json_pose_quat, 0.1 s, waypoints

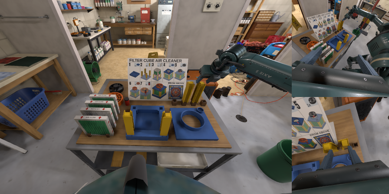R 586 -358 231, 51 -4 -86, -10 -100 -1, 47. L 298 340 464, 33 -79 -52, -92 -40 1, 110. Base. Head -4 41. Camera 113 -6 546, 75 -5 -66, -7 -100 0
{"right": {"position": [0.586, -0.358, 0.231], "rotation": [0.009, 0.963, -0.047, 0.267], "gripper": 0.047}, "left": {"position": [0.298, 0.340, 0.464], "rotation": [0.274, 0.731, -0.475, 0.406], "gripper": 0.110}, "base": [0.000, 0.000, 0.000], "head": [-0.067, 0.720]}

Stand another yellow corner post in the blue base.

{"right": {"position": [0.594, -0.367, 0.228], "rotation": [0.015, 0.965, -0.042, 0.257]}, "base": [0.000, -0.001, 0.000], "head": [-0.071, 0.720]}
